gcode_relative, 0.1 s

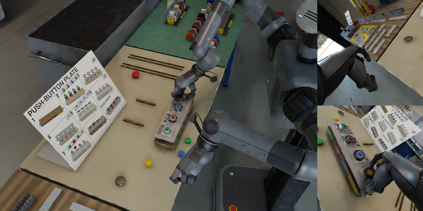R 488 -41 64, 3 1 -100, 94 33 3, 21, tips 17 20 108, 26 72 109, 6 44 75, -13 40 66. L 440 427 151, 0 1 -100, -58 -82 -1, 29, tips 17 -15 108, 27 -77 109, 6 -44 75, -13 -40 67. Base. Camera 455 949 991, 10 -70 -71, -99 -14 0

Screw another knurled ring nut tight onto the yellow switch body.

T1 G91 G1 X-0.3 Y0.0 Z-0.6 A0.0 B0.0 C-5.5 S16.3
T1 M100 (thumb) 0.7 1.0 -0.8
T1 M100 (index) -0.1 -6.6 -1.7
T1 M100 (ring) 0.0 0.0 -1.1
T2 G91 G1 X0.0 Y0.0 Z0.0 A0.0 B0.0 C0.0 S28.5
